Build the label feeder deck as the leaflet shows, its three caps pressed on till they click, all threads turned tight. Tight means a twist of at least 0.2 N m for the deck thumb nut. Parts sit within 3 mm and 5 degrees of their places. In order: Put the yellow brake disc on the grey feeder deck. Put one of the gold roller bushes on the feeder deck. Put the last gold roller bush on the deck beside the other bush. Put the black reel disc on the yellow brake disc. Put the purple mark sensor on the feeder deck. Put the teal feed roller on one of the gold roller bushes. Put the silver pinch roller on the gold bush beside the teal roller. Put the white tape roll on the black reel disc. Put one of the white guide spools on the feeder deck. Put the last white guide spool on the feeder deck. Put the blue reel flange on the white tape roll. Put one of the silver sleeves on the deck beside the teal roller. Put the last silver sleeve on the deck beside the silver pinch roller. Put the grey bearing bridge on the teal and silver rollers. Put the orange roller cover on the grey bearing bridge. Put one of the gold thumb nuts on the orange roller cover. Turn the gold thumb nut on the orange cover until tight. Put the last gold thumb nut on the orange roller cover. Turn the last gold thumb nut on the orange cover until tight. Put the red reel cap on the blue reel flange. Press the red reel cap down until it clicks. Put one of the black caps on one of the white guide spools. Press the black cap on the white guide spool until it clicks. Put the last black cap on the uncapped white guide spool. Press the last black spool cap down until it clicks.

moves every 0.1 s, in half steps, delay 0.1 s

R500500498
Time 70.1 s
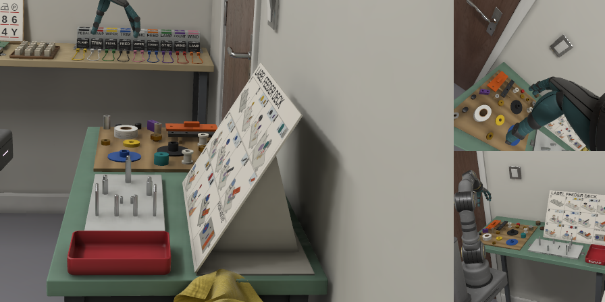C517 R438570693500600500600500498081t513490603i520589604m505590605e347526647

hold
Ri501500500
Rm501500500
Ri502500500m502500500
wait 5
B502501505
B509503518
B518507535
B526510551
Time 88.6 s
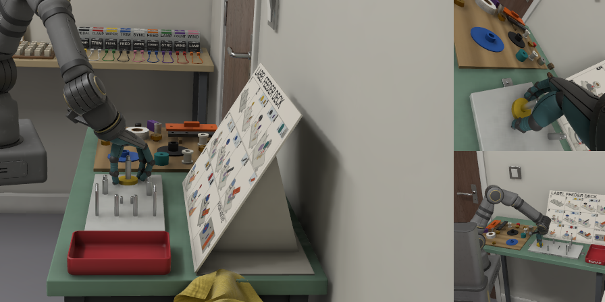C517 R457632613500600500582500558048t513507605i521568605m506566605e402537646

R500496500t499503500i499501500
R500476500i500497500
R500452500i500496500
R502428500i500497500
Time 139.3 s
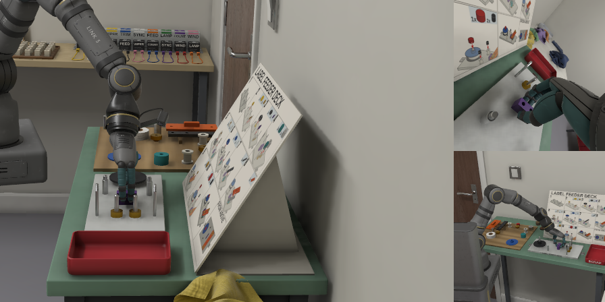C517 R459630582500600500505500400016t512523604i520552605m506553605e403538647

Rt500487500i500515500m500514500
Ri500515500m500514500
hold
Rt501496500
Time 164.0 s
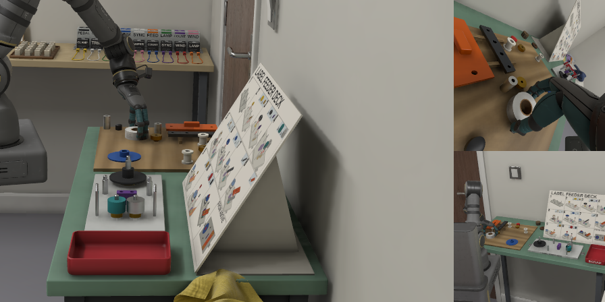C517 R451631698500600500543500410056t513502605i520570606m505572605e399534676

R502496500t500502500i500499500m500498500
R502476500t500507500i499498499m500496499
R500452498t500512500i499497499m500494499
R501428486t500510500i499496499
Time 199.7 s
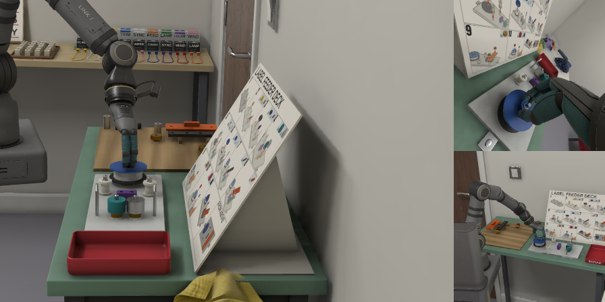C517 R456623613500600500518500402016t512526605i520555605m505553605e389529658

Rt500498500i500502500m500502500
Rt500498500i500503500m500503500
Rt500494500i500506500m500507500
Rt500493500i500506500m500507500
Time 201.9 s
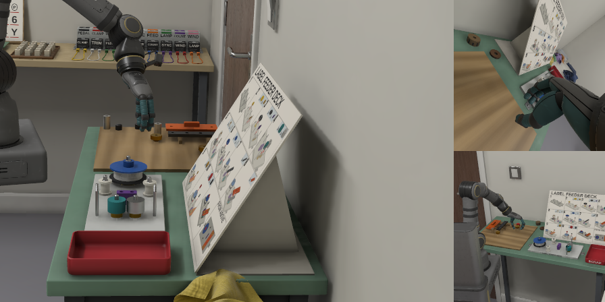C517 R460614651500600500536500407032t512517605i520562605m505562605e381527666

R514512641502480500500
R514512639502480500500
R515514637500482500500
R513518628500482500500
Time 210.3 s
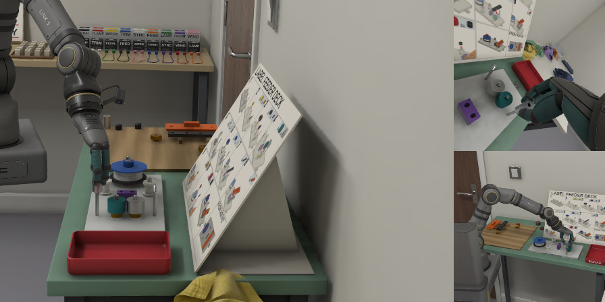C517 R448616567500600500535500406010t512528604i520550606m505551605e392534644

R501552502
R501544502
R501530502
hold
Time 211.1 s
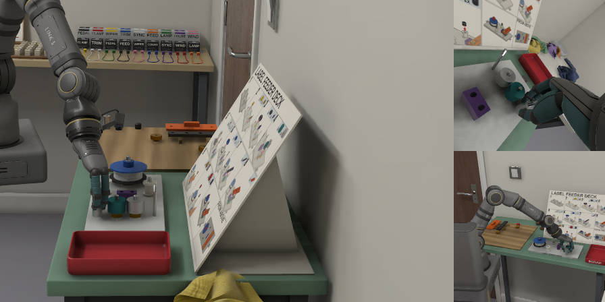C517 R448628567500600500535500406010t512528604i520550606m505551605e397536641

Rt500505499i499497499m500498499
Rt500499500i500499500m500499500
Ri500501500m500501500
Rt500499500i500502500m500502500
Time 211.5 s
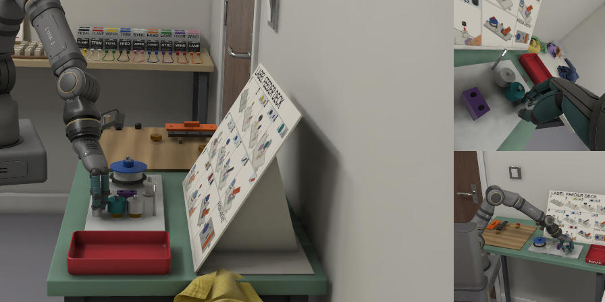C517 R448628567500600500535500406012t512526604i521550606m505551605e397536641

Rt500499500i500503500m500503500
Rt500498500i500503500m500503500
Rt500491500i500510500m500509500
Ri500510500
hold
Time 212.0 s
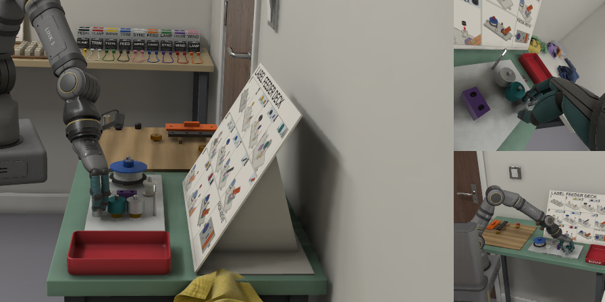C517 R448628567500600500535500406020t512523604i521555606m505556605e397536641

hold
hold
hold
R502486500
R502464500
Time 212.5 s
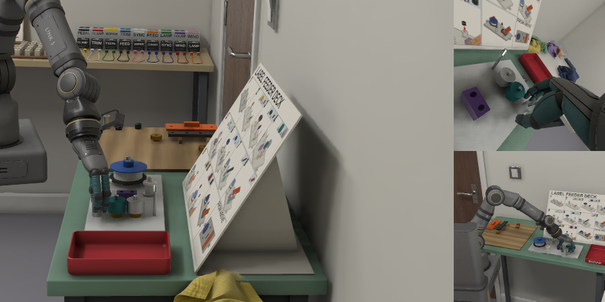C517 R448628567500600500535500406033t512517604i521563606m505562605e397536641

R502438500
R500420502
R499416520
R498426551
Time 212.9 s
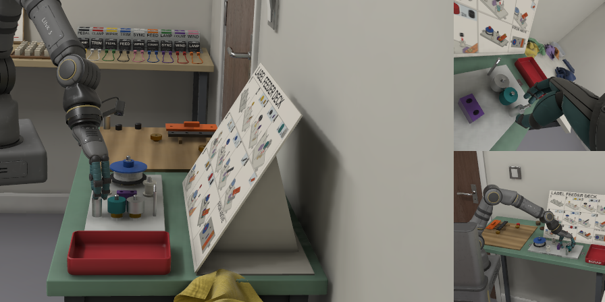C517 R448622567500600500535500406033t512517604i521563606m505562605e393534643

R498448586500498500500
R498468613500496500500
R496484629
R496492637501494502500
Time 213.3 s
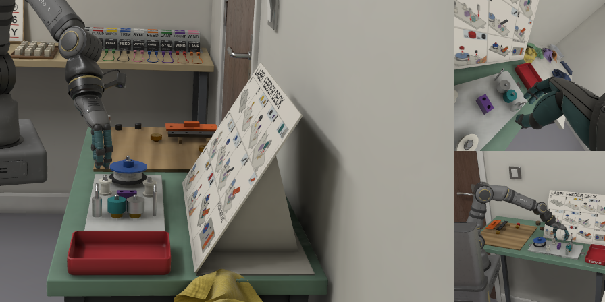C517 R447610578501600500536500407033t512517604i521563606m505562605e386529652

R495496641
R495498641502494500500
R495500643
R495500643500496500500
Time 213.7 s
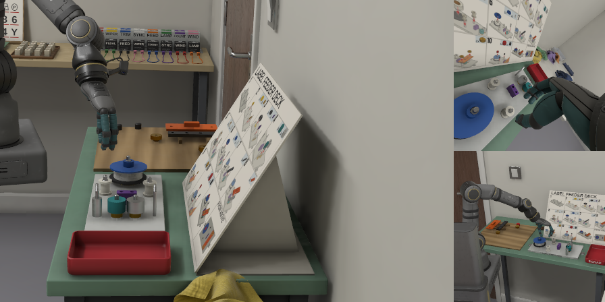C517 R446609601500600500538500408033t512517604i521563606m505562605e375526662

R495498643500496502500e447502541
R495498641501494502500e452506536
R495500641
R495502641502494500500
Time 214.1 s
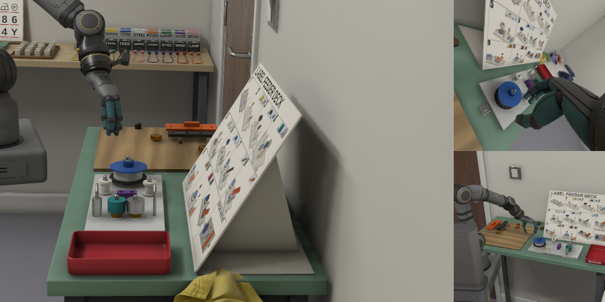C517 R445608622500600499540499409033t512517604i521563606m505562605e365526669

R491504642
R489506641502494500500
R485510642
R483514640501494502500
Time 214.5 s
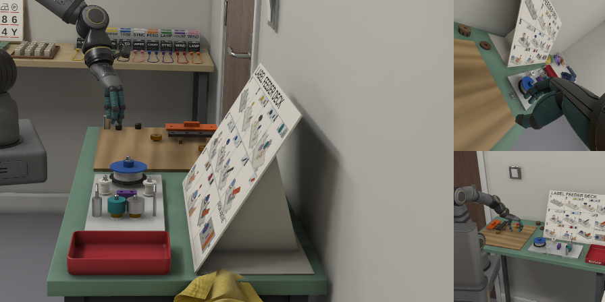C517 R444609645501600499543499410033t512517604i521563606m505562605e359528672

R479518641
R477520640502494500500
R473520640
R472522637504496501500
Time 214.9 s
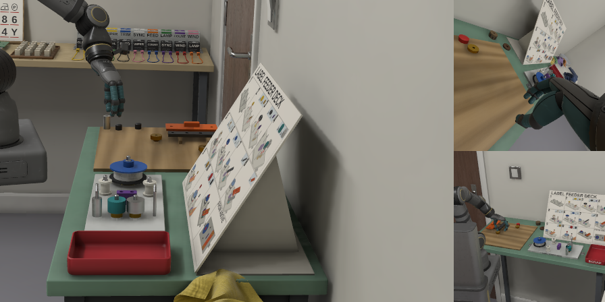C517 R440611672500600499546499411033t512517604i521563606m505562605e360528672

R474522638503496503500
R474524638503494503500
R475524632
R475528624502496500500
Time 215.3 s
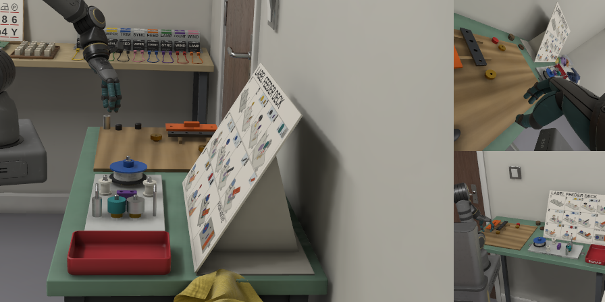C517 R435615694500600499548499412033t512517604i521563606m505562605e370527672

R480532602502496500500
R486538577
R491534547
hold
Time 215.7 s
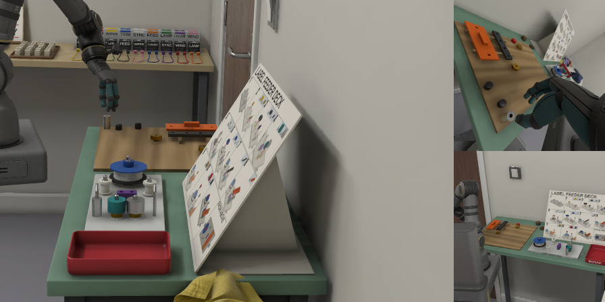C517 R431620713500600500550500414033t512517604i521563606m505562605e390530674

hold
hold
hold
hold
hold
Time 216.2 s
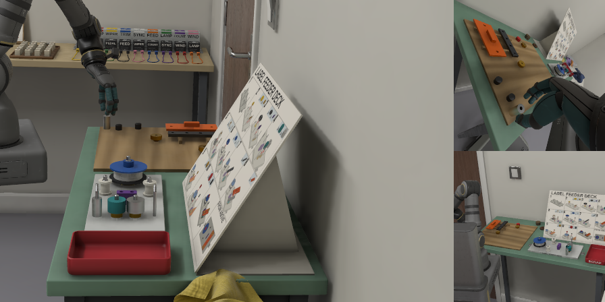C517 R430623716500600500550500414033t512517604i521563606m505562605e394531676

R503500497
hold
hold
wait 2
R500510498t501505500i499493499m500496500
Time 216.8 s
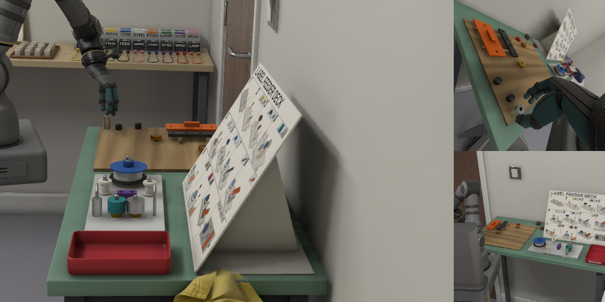C517 R430623716500600500550500414033t512517604i521563606m505562605e394531676

R500522498
R500530498t500505500i500494500m500496500
R500528498t500504500i500496500m500496500
R500522500t500504500i500496500m500496500
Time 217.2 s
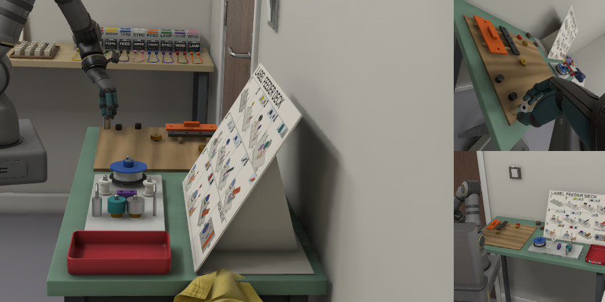C517 R430625715500600500550500414024t513521604i520556605m505558605e396532676

R500516500t500504500i500495500m500496500
R502510499t500504500i500496500m500496500
Rt500504500i500495500m500496500
Rt500499500m500496500
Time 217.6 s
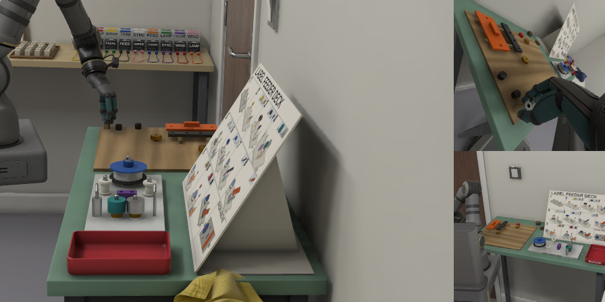C517 R430629715500600500550500414014t513526604i520551605m505553605e398533677

Rt500501500i500499500m501500500
R500500500t500505498i499499499m500499499
Rt501510497i499498499m500498499
Rt501512496i499495498m499496498
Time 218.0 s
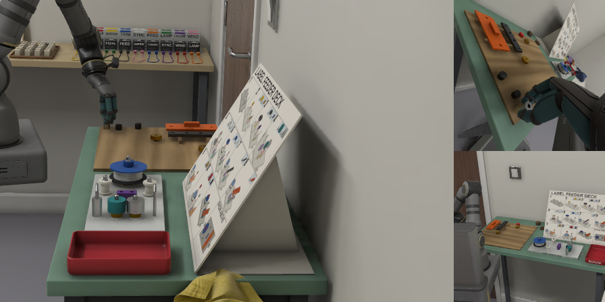C517 R430629715500600500550500414012t513526604i520550605m505552605e398533677

R502496499t501510497
R500476498m500495498
R504454493
R510440465
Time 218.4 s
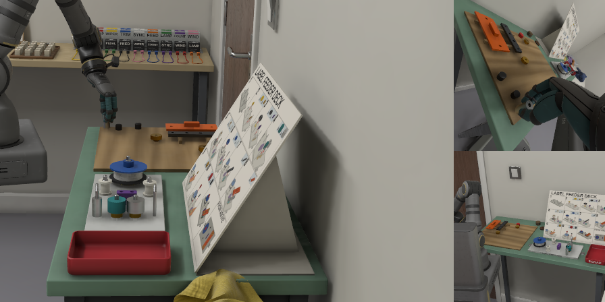C517 R430628715500600500550500414010t513528604i520550605m505551605e397533677

R520440433
R530454400
R534468381
R539478369
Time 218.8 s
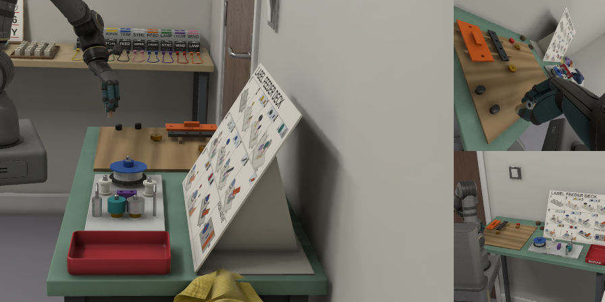C517 R434618704500600501550501414010t513528604i520550605m505551605e383528672

R540484366
R540486364498500500500
R539488363
R539488361
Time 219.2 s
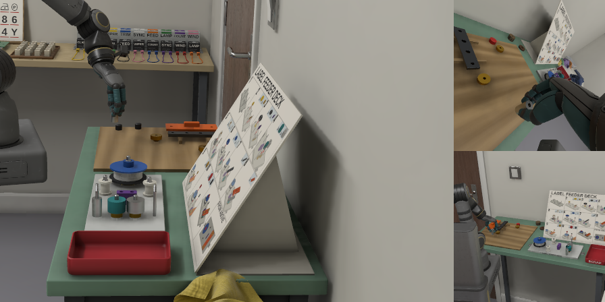C517 R440615682500600501550501414010t513528604i520550605m505551605e367527671

R541488362
R541488362
R541488362
R541488362
